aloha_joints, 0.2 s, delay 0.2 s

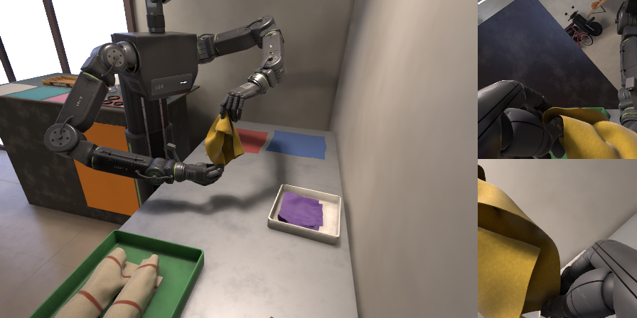R joints 13 47 -48 102 43 13 82, 493 -99 943, 21 98 -7, 98 -20 9, 0, tips 12 33 106, 17 43 106, 5 42 106, -11 39 103, -23 40 92. L joints 110 17 -122 79 2 45 92, 515 -75 1112, -6 -37 -93, 16 91 -37, 0, tips 18 -56 95, 18 -65 106, 4 -35 103, -11 -38 102, -23 -40 91. Torso joints 779. Base. Camera 1038 -633 1383, -58 66 -48, 74 67 3
[1.926, 0.302, -2.138, 1.377, 0.027, 0.778, 1.599, 0.00, 0.018, -0.056, 0.095, 0.018, -0.065, 0.106, 0.004, -0.035, 0.103, -0.011, -0.038, 0.102, -0.023, -0.040, 0.091, 0.223, 0.821, -0.831, 1.780, 0.756, 0.233, 1.425, 0.00, 0.012, 0.033, 0.106, 0.017, 0.043, 0.106, 0.005, 0.042, 0.106, -0.011, 0.039, 0.103, -0.023, 0.040, 0.092, 0.779, 0.000, 0.000, 0.000]

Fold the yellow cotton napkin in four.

[1.926, 0.302, -2.138, 1.376, 0.027, 0.780, 1.598, 0.00, 0.016, -0.060, 0.093, 0.018, -0.060, 0.105, 0.004, -0.033, 0.102, -0.011, -0.039, 0.102, -0.023, -0.040, 0.091, 0.224, 0.821, -0.831, 1.779, 0.756, 0.232, 1.425, 0.00, 0.016, 0.064, 0.092, 0.016, 0.028, 0.099, 0.004, 0.034, 0.102, -0.011, 0.039, 0.102, -0.023, 0.040, 0.092, 0.779, -0.002, 0.001, -0.043]
